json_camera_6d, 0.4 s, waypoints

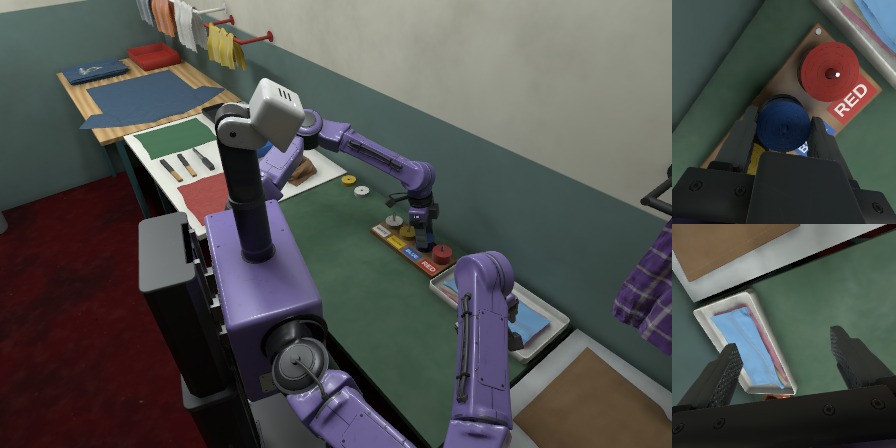R 303 210 841, 30 59 74, -84 54 -9, 93. L 265 39 1254, 21 81 55, -40 58 -70, 54. Base. Camera 887, -3 -78 -63
{"right": {"position": [0.303, 0.210, 0.841], "rotation": [0.454, 0.596, -0.662, -0.837, 0.539, -0.088], "gripper": 0.093}, "left": {"position": [0.265, 0.039, 1.254], "rotation": [0.889, 0.070, -0.452, -0.404, 0.584, -0.704], "gripper": 0.054}, "base": [0.000, 0.000, 0.000]}

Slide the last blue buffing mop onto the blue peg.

{"right": {"position": [0.303, 0.210, 0.841], "rotation": [0.454, 0.596, -0.662, -0.838, 0.539, -0.088], "gripper": 0.093}, "left": {"position": [0.266, 0.044, 1.258], "rotation": [0.889, 0.069, -0.452, -0.403, 0.585, -0.704], "gripper": 0.053}, "base": [0.000, 0.000, 0.000]}
